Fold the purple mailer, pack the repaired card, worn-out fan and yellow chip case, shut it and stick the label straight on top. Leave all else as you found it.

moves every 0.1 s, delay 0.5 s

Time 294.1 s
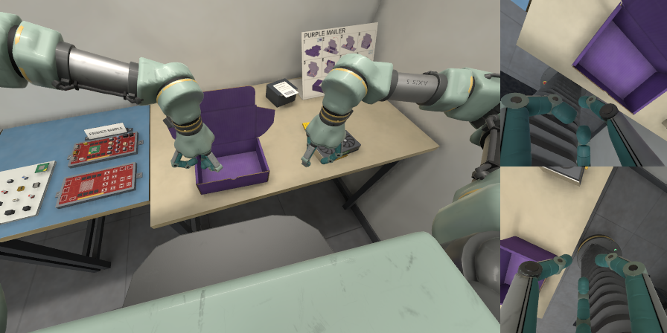C555 R549610330500600500520500402040t500471647i525514647m477513646e616551310 L469610324500600500514500599009t500500647i516490609m483491608e410521300 E487555

Rt500473500i518511502m482511502
Rt500478498i517510499m482511500
Rt500482498i515509498m484509498
Rt500487498i513507497m486508497
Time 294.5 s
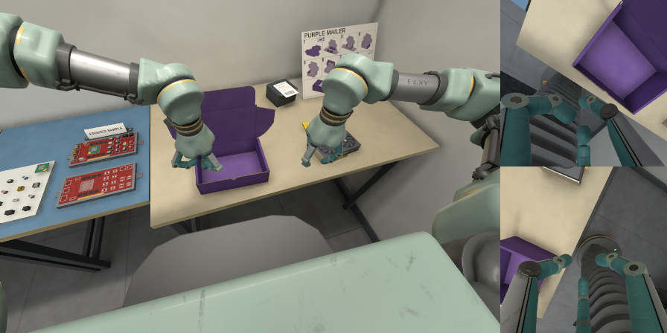C555 R549610330500600500520500402045t500469647i527515647m475514647e616551310 L469610324500600500514500599009t500500647i516490609m483491608e410521300 E487555

Rt500491499i508504498
Rt500492499
Rt500493500
Rt500493499
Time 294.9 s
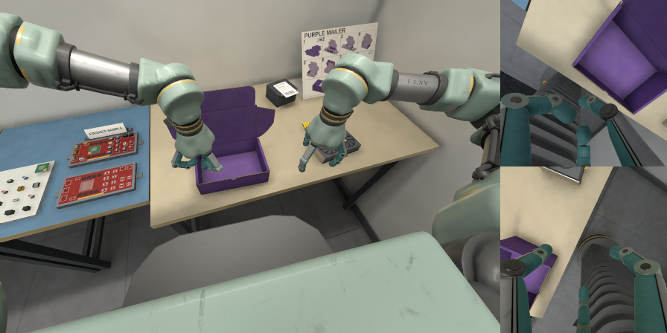C555 R549610330500600500520500402100t500436647i548528649m453527649e616551310 L469610324500600500514500599009t500500647i516490609m483491608e410521300 E487555

Rt500493498
Rt500492497
Rt500493498
Rt500495498
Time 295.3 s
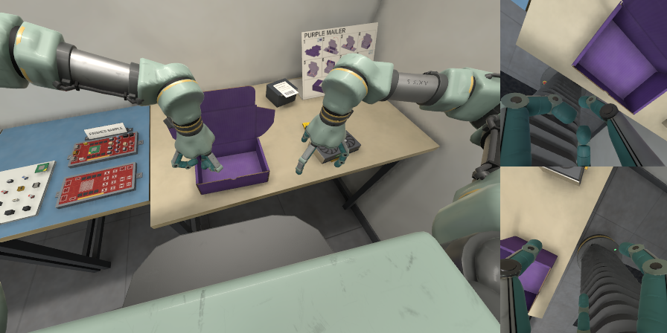C555 R549610330500600500520500402124t500423646i558533647m442533647e616551310 L469610324500600500514500599009t500500647i516490609m483491608e410521300 E487555

Rt500495498
Rt500495498
R499499499
Rt500499499
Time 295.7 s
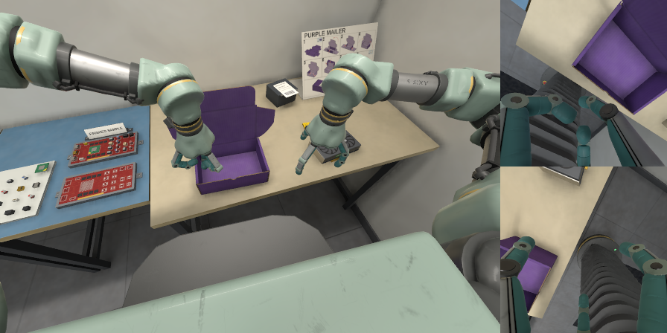C555 R549610330500600500520500402131t500414644i558533647m442534646e616551310 L469610324500600500514500599009t500500647i516490609m483491608e410521300 E487555

hold
hold
R517504515500498500500 L487499492500497500500e491496494
R535509531500496500500 L476499486500493500500e480496488
